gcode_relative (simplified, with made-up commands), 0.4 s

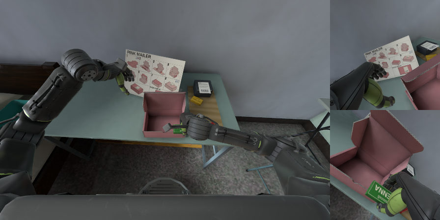R 388 -91 900, 1 1 -100, 100 2 1, 42, tips 15 17 125, 21 74 126, 4 74 125, -12 74 122, -27 70 110. L 505 161 1079, 10 -22 -97, -99 7 -12, 64, tips 15 -7 124, 21 -86 125, 4 -87 125, -13 -87 122, -27 -88 110. Base. Head 0 53. Camera 98 0 1433, 61 0 -80, 0 -100 0

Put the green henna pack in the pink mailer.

T1 G91 G1 X39.2 Y78.7 Z-4.4 A0.0 B0.0 C-1.8 S27.3
T2 G91 G1 X-0.2 Y0.9 Z-0.1 A0.0 B0.0 C0.0 S64.9
